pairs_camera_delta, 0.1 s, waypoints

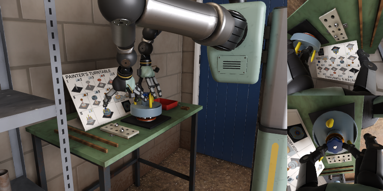R 12 -14 1195, 1 97 23, 72 15 -68, 33, tips 0 -27 144, 23 80 144, 0 24 146, -23 84 143. L -97 26 978, -15 71 69, -92 14 -35, 122, tips 0 71 145, 23 -102 129, 0 -69 147, -23 -102 129. Base. Camera 425, -1 -97 -24

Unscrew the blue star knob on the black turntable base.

R: position x=+0 y=-1 z=+1 rotation rx=-0.1 ry=-38.0 rz=-9.1 grip=-14 thumb thumb_x=+0 thumb_y=+27 thumb_z=-11 index index_x=+0 index_y=-2 index_z=+1 middle middle_x=+0 middle_y=-38 middle_z=-19 ring ring_x=+0 ring_y=+5 ring_z=-3 | L: position x=+0 y=+0 z=+0 grip=+1 thumb thumb_x=+0 thumb_y=-1 thumb_z=+0 index index_x=+0 index_y=+0 index_z=+0 middle middle_x=+0 middle_y=+0 middle_z=+0 ring ring_x=+0 ring_y=+0 ring_z=+0 | base forward=+0 left=+0 turn_left=+0.0
